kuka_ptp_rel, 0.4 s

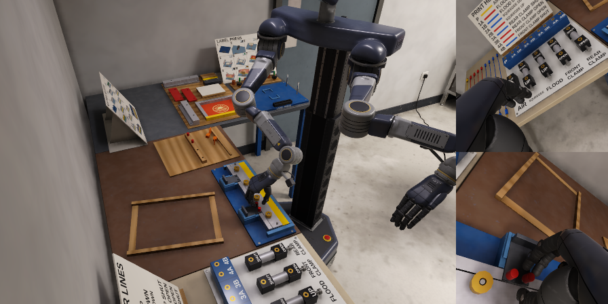R joints -19 62 -91 50 35 -88 119, 501 83 69, -1 0 -100, 78 -63 -1, 24, tips 16 28 125, 24 66 125, 6 66 125, -10 40 66, -22 39 59. L joints 26 87 90 72 -54 -107 -116, 401 560 273, 0 0 -100, -92 38 0, 96, tips 15 12 123, 21 -106 124, 4 -106 125, -13 -107 122, -28 -104 102. Torso joints 734. Base. Camera 1257 632 1014, -58 -55 -60, -68 73 -1

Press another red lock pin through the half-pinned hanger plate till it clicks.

R: PTP_REL {A1 1.59, A2 0.77, A3 0.34, A4 2.70, A5 -0.07, A6 -1.81, A7 -0.34}
L: PTP_REL {A1 0.04, A2 0.00, A3 0.01, A4 -0.05, A5 0.00, A6 0.01, A7 0.01}
